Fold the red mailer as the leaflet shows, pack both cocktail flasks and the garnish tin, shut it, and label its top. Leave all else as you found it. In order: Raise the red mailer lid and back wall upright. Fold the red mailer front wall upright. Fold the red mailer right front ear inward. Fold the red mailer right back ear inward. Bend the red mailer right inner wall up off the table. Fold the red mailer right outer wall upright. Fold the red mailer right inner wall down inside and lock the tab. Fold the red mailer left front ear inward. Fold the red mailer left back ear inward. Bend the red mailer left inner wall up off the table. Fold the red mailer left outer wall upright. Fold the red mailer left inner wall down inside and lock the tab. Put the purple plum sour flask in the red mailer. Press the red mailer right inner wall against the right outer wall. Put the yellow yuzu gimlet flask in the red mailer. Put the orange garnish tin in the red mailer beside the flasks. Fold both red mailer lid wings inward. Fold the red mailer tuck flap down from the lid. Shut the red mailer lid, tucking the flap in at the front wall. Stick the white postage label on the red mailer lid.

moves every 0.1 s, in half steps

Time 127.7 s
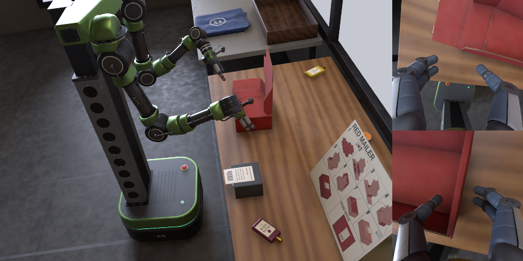C542 R517794581539590519527508404059t500462645i512538646m488537646e418772562 L492784665538592494515488402072t500545645i512456647m488455647e393774673

R476398502499502498500
R491410519496508500500
R518440550490522503500
R544472579484532505500 L499502503
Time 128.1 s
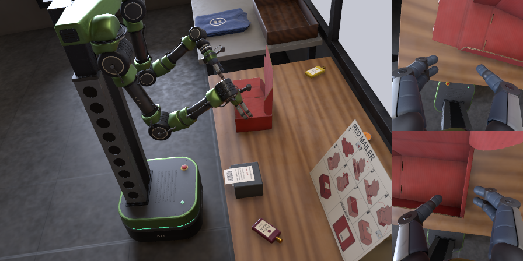C542 R517780586539591512519504402059t500462645i512538646m488537646e422771563 L492784665538592494515488402072t500545645i512456647m488455647e393774673

R557494594481538504500 L501508506500502500500
R556520588483536503500 L502510508
R547548572487530501500 L502512508500504500500
R530576547491520501500 L502512508
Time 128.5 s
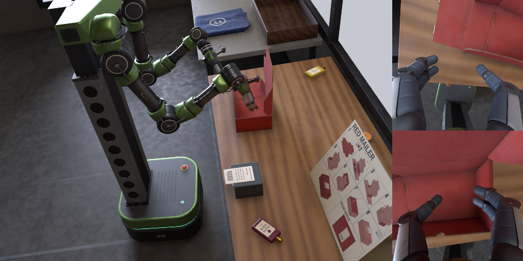C542 R527785601537593494498494400059t500462645i512538646m488537646e429769570 L493786667537593493513488402072t500545645i512456647m488455647e394774673

R516594523 L502512508500504500500
R503598505 L502512508
R499592498 L501512506
R497576499 L500510504500502500500
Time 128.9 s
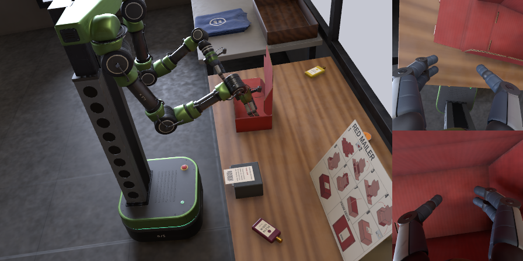C542 R528802602537593492495493400059t500462645i512538646m488537646e426770570 L494788668537593493512487401072t500545645i512456647m488455647e394774673

R497558499
R497536499
Rt500498501
Rm500500501
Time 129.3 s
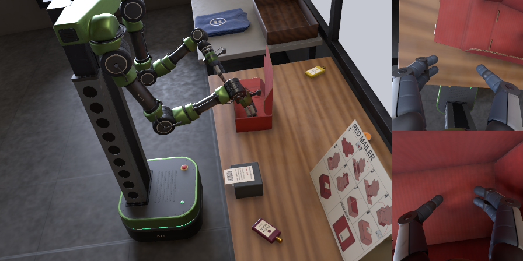C542 R529805603539592493496494400058t500463644i512538646m488538646e424770570 L493788669537592492511487401072t500545645i512456647m488455647e394774673

Rt500497501
hold
Rt500496502
hold
Rt500495502m500500502
L504500500
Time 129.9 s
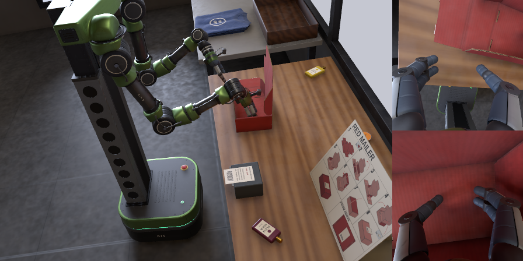C542 R529805603539592493496495400058t500463645i512538646m488538646e424771570 L493788669537592492511487401072t500545645i512456647m488455647e394774673

Rt500494502
Rm500500502
Rt500494501
Rt500493501
hold
Rt500493501 L502506499
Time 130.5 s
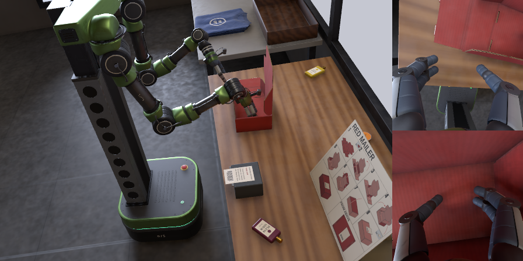C542 R528805603539592493496494400058t500463646i512538646m488537647e424771570 L494788669537592492511487401072t500545645i512456647m488455647e395774673

Rm500501501 L504538500
L511568498500498500500
Rt500492501m500502501 L532566502499498503500
L556542504499498505500
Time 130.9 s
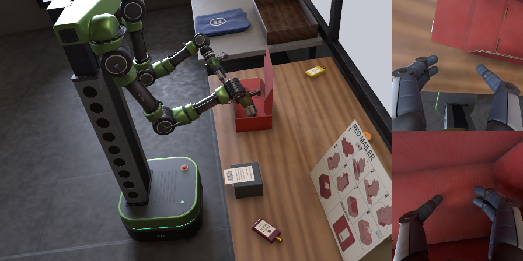C542 R528805603539592493496494400058t500462646i512538646m488537647e424771570 L495796669537593493512487401072t500545645i512456647m488455647e393774673

L573518499496500509500
L581508487493502511500
L577504469489504513500
Rt500491500m500503501 L569504455486504513500
